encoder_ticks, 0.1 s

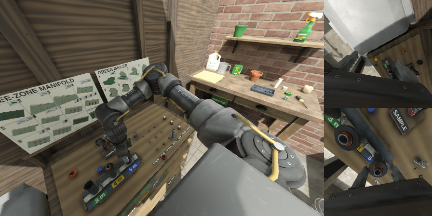R joints 96 13 -111 109 -69 -1 116, 459 -99 129, 1 0 -100, 93 -38 1, 57. L joints 141 46 -132 120 -72 28 -151, 441 352 346, 0 0 -100, 80 -60 0, 110. Torso joints 813. Base. Camera 115 -55 689, 58 -51 -64, -66 -75 0
3143,2195,780,3283,1259,2038,3372,57,3652,2570,549,3418,1233,2363,335,110,813,0,0,2048

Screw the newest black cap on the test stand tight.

3154,2191,759,3284,1283,2042,3086,57,3650,2571,549,3419,1235,2360,336,110,815,0,0,2048
